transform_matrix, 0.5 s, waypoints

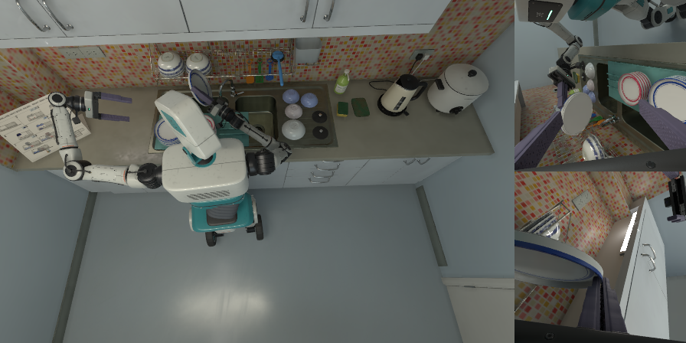R 485 45 397, 61 72 32, -71 31 63, 2. L 402 362 398, 8 -86 -50, -5 50 -86, 128. Base. Camera -391 -174 1350, 39 -3 -92, -12 -99 -2
right matrix: -0.359 -0.707 0.610 0.485 0.614 0.313 0.724 0.045 -0.702 0.635 0.322 0.397; gripper: 0.002
left matrix: -0.996 -0.046 0.077 0.402 -0.090 0.501 -0.861 0.362 0.001 -0.864 -0.503 0.398; gripper: 0.128
base: 0.000 0.000 0.000

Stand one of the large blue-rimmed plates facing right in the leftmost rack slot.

right matrix: -0.362 -0.634 0.683 0.507 0.824 0.125 0.552 -0.036 -0.436 0.763 0.477 0.452; gripper: 0.000
left matrix: -0.996 -0.046 0.077 0.402 -0.090 0.502 -0.860 0.362 0.000 -0.864 -0.504 0.398
